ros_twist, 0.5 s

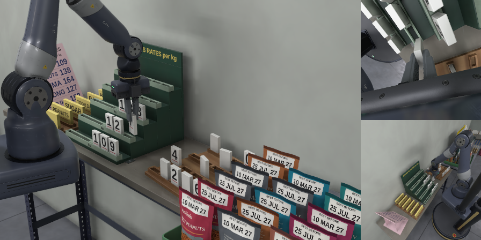R 380 62 145, 1 0 -100, 100 5 1, 11. Base. Camera -165 -1448 762, 40 84 -37, 90 -43 -2

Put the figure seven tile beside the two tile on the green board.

twist: {linear: {x: -0.021, y: 0.042, z: -0.008}, angular: {x: 0.00, y: 0.01, z: 0.39}}
gripper: {position: 0.000}
cmd_vel: {linear: {x: 0.000, y: 0.000}, angular: {z: 0.000}}
